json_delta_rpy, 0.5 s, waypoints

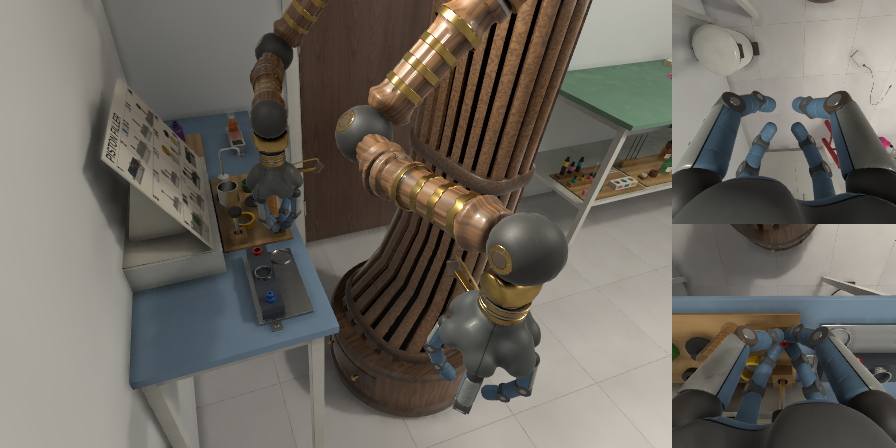R 476 -48 845, 0 0 -100, 83 55 0, 7, tips 0 -13 178, 13 0 179, 0 14 179, -14 0 178. L 416 545 925, -2 -2 -100, -86 -50 2, 40, tips 0 30 179, 30 0 179, 0 -30 179, -30 0 179. Base. Camera 775 732 1514, -40 -66 -63, -86 51 2

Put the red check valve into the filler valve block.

{"right": {"position": {"x": 7.0, "y": 5.5, "z": 40.2}, "grip": 0.00, "thumb": {"thumb_x": 0.0, "thumb_y": 19.6, "thumb_z": -12.1}, "index": {"index_x": -29.0, "index_y": 0.0, "index_z": -20.1}, "middle": {"middle_x": -0.2, "middle_y": -29.0, "middle_z": -20.1}, "ring": {"ring_x": 28.6, "ring_y": 0.1, "ring_z": -19.0}}, "left": {"position": {"x": -0.1, "y": 0.0, "z": 0.1}, "grip": 0.21, "thumb": {"thumb_x": 0.0, "thumb_y": 0.3, "thumb_z": 0.1}, "index": {"index_x": 0.4, "index_y": -0.1, "index_z": 0.2}, "middle": {"middle_x": 0.0, "middle_y": -0.4, "middle_z": 0.2}, "ring": {"ring_x": -0.4, "ring_y": -0.1, "ring_z": 0.1}}}
